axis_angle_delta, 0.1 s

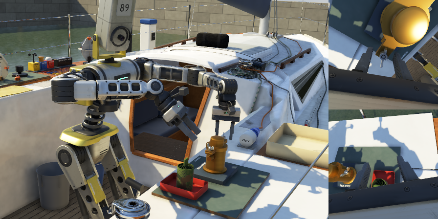R 574 -222 1038, 72 19 -67, 26 -97 0, 60. L 568 79 942, 0 0 -100, -93 -36 0, 46. Base. Camera 1106 -1401 1485, -47 84 -27, 87 50 5

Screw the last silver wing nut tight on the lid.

right position: 0.0 0.0 0.0
left position: 0.0 0.2 0.2
base: 0.0 0.0 0.0
